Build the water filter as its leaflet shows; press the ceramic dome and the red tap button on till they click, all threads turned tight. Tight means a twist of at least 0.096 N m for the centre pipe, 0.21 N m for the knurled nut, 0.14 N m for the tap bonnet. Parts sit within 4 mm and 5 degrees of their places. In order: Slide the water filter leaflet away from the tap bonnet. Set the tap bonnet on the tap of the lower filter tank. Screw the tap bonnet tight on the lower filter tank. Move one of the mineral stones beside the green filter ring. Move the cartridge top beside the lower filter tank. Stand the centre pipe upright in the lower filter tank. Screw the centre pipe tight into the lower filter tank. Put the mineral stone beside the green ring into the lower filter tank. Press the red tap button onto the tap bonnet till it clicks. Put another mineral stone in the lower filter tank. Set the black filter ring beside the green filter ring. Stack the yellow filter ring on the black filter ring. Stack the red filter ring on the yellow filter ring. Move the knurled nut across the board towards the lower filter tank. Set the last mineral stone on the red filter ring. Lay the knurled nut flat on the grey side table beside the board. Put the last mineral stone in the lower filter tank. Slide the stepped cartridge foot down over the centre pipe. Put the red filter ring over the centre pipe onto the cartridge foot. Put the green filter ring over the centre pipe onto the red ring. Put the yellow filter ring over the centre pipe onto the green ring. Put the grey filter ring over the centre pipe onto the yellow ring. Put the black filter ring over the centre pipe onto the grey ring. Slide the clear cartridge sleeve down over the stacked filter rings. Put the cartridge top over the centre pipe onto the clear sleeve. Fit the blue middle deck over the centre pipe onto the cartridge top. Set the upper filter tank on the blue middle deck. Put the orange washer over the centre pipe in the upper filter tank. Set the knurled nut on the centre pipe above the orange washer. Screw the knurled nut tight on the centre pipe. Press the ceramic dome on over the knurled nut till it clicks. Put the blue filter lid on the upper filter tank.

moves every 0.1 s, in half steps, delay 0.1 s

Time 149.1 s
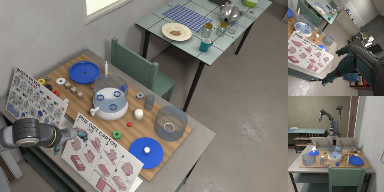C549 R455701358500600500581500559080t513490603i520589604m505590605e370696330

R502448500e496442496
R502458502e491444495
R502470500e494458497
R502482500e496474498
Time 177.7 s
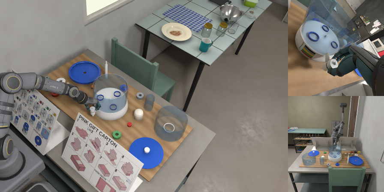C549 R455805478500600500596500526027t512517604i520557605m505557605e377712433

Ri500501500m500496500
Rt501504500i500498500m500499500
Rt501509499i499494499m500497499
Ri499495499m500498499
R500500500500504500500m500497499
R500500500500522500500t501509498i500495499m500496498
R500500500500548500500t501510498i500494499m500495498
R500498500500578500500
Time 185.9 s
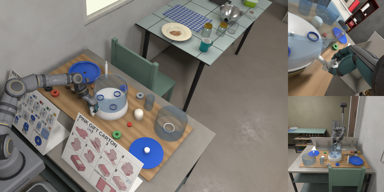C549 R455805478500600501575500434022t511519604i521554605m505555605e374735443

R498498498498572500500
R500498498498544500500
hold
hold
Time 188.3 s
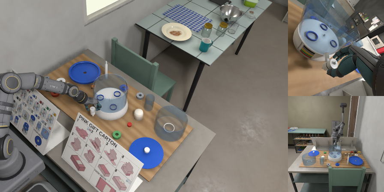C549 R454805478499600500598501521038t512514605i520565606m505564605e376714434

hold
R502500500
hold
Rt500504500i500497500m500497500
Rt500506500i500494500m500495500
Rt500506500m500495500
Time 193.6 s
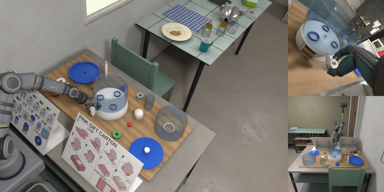C549 R454805478500600500596500527033t512517605i520562606m505562605e376713433

Rt500505500i500494500m500495500
Rt500500499i500494500m500495500
Ri500499500m500495500
Rt501505499i500497499m500499499
Rt501513498i499495499m500497499
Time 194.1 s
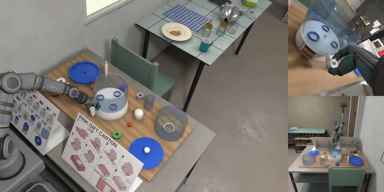C549 R455805478500600500596500527026t512518604i520557606m505556606e376713433

Rt502518496i499492498m500495498
hold
R502500498500512502500m500494497
R502500500500534502500
R502500500500564500500i499491498m499494498
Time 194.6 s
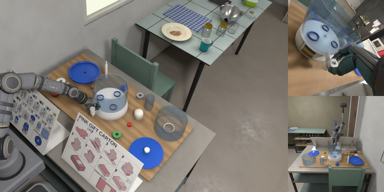C549 R454805478500600500597500524023t512521604i520557606m506556605e376713433

R502498500500590500500
R502498500500608498500t501513497i499493498m499496499
R502498500500618498500t502515497m500495499
R502498500500622498500t502517496i498492498m500494498
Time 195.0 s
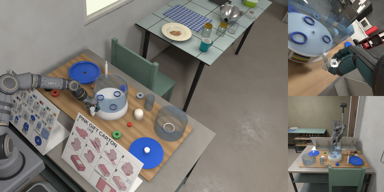C549 R454805478499600500598501478023t512520605i521556606m505556605e370725439

R502500500500624498500t503519495
R502500498500614500500t504518495
R502500498498598500500i499491497m500493497
R502500498498572500500t505518495
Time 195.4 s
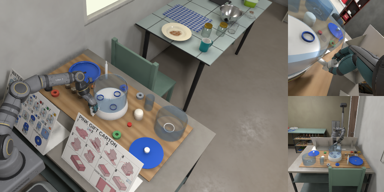C549 R455805478500600501565500424023t510521605i520556606m505557605e378739443

R502500498500544500500
hold
R502498498
R502498500500502502500
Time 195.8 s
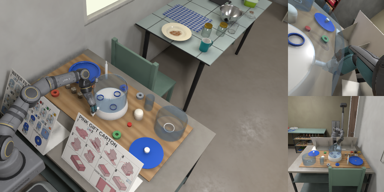C549 R454805478501600500544500410022t511521605i520556605m505556605e389745442

hold
hold
hold
hold
Rt503509498i499495499m500496499
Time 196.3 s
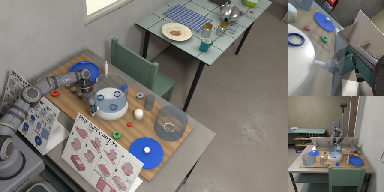C549 R454805478500600500544500410023t511521605i520556605m505557605e390745442

R502498498500498500500t500499500i500499500m500499500
Ri500501500m500501500
R502500500500494500500t500499500i500502500m500502500
R502500500500476500500t500499500i500502500m500503500
R502500498500454500500t500498500i500503500m500503500
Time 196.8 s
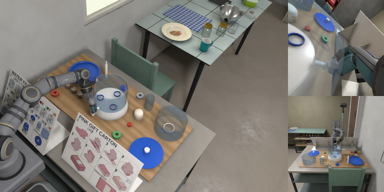C549 R455805478500600500546500411027t511519605i520558606m505558605e389745442

R502498498502424500500t501493500i500506500m500506500e406454507
R500498498500402500500t502495500
R500498498500386500500m500503500
R500498496500380498500t501500500
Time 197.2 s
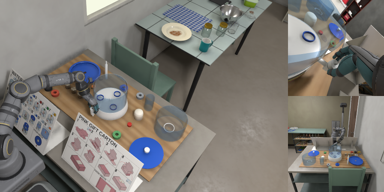C549 R455805478499600501576501435038t512514605i520564606m505564605e378739443

R502498496500378498500
R502500496500380498500
R500500498500392498500
R502498498500412498500
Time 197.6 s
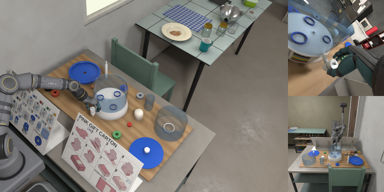C549 R455805478499600500599501487038t512514605i520564606m506564605e370725439

R500496502500442498500
hold
hold
hold
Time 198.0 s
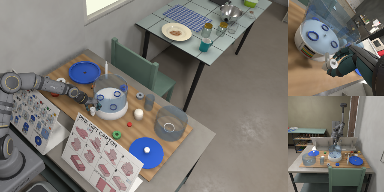C549 R455805478500600500597500525038t512514605i520564606m506564605e376714434

hold
R502500498
Rt500504500i500496500m500497500
Rt500506500i500494500m500495500
Rt500506500i500494500m500495500
Rt500506500i500494500m500495500
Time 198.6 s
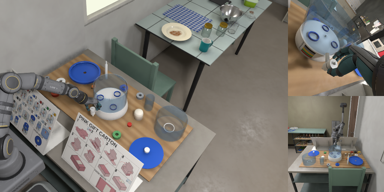C549 R455805478500600500596500527032t513517605i520561606m505562605e376714433

Rt500500499i500494500m500495500
Ri500494500m500495500
Ri499499500m500495500
Rt500506499i499497499m500499499
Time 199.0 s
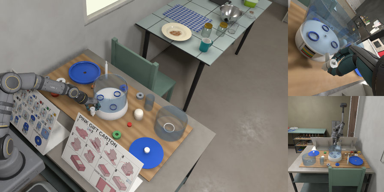C549 R455805478500600500596500526026t513518604i521556606m505556606e376714433

Rt501513498i499495498m500498498
Rt501515498i499493498m500497498
R500500498500502500500t501513497m500496498
R502500498500522500500
R502500500500548500500t501512497i499492498m500495498
